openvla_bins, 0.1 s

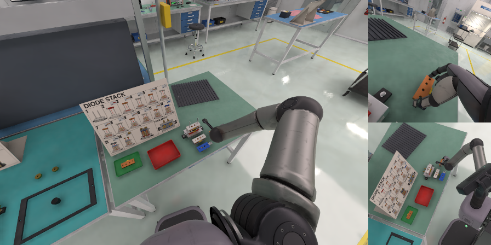R 186 46 780, -23 23 95, 87 -39 31, 42, tips 12 1 105, 12 74 105, 6 38 53, -9 36 47. Base. Head -18 52. Camera 673, 0 -61 -79

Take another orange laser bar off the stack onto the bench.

128 129 130 128 128 128 85 128 128 128 128 128 128 128 128 128 128 128 128 128 128 128 128 128
